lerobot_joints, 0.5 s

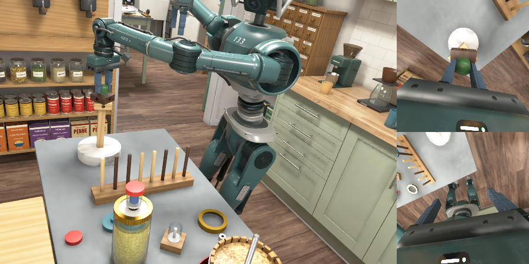R joints 125 30 -80 108 -52 104 -95, 315 -83 1292, 0 0 -100, 0 -100 0, 110. L joints 93 1 -88 48 90 -94 -2, 579 14 1078, 1 1 -100, 76 65 1, 33. Torso joints 477. Base. Camera 637 1122 1518, -33 -82 -46, -94 29 16
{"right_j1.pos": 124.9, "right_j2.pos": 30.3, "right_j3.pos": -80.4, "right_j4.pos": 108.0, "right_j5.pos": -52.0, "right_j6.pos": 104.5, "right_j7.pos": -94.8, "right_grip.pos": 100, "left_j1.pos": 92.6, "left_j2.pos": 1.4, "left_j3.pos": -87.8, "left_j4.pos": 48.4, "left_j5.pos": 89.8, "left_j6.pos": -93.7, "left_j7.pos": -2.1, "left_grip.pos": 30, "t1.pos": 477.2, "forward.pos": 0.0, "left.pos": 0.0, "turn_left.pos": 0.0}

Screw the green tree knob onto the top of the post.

{"right_j1.pos": 125.1, "right_j2.pos": 30.2, "right_j3.pos": -80.3, "right_j4.pos": 107.5, "right_j5.pos": -51.8, "right_j6.pos": 104.9, "right_j7.pos": -95.0, "right_grip.pos": 100, "left_j1.pos": 92.6, "left_j2.pos": 1.2, "left_j3.pos": -87.7, "left_j4.pos": 47.7, "left_j5.pos": 90.6, "left_j6.pos": -93.8, "left_j7.pos": -64.7, "left_grip.pos": 0, "t1.pos": 473.9, "forward.pos": -0.2, "left.pos": -0.1, "turn_left.pos": 0.0}
